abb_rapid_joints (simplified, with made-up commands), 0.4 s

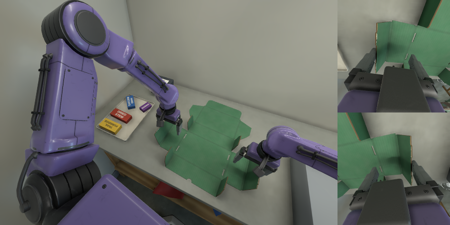R joints 104 31 60 101 -58 -74 81, 485 -92 78, 0 7 -100, 6 -100 -7, 93. L joints 140 24 6 112 -24 -38 32, 462 274 78, 0 -8 -100, 6 -99 8, 92. Torso joints 749. Base. Head 34 49. Camera 115 44 663, 55 37 -75, 56 -83 0
T_ROB_R: MoveAbsJ [104.5,31.0,60.3,100.6,-58.2,-73.8,80.8], v10, fine, tool0;
T_ROB_R: g_MoveTo 92.6;
T_ROB_L: MoveAbsJ [139.6,23.5,6.0,111.5,-23.9,-37.8,31.9], v10, fine, tool0;
T_ROB_L: g_MoveTo 91.9;
Set_torso [749.5];
Set_base [0.0,0.0,0.0];
Set_head [34.2,48.6];

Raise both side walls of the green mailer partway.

T_ROB_R: MoveAbsJ [100.5,28.0,60.6,98.2,-60.9,-67.8,79.6], v100, fine, tool0;
T_ROB_R: g_MoveTo 92.3;
T_ROB_L: MoveAbsJ [134.2,23.2,9.2,110.0,-23.7,-33.5,31.0], v100, fine, tool0;
T_ROB_L: g_MoveTo 91.5;
Set_base [0.2,0.0,0.0];
Set_head [34.1,48.6];
